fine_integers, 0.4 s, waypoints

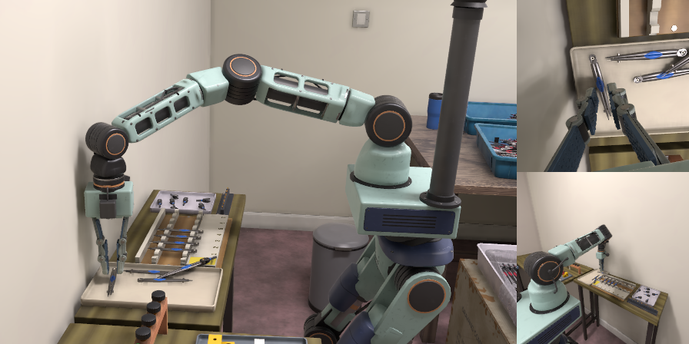R 637 227 850, 0 1 -100, -98 -18 0, 18. Base. Camera 300 1355 1471, 2 -94 -33, -100 -3 4
63701,22678,85049,-24047,20108,39,1793,0,0,0

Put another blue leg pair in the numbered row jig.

64088,21970,82504,-23946,20201,11,1793,-12,0,0
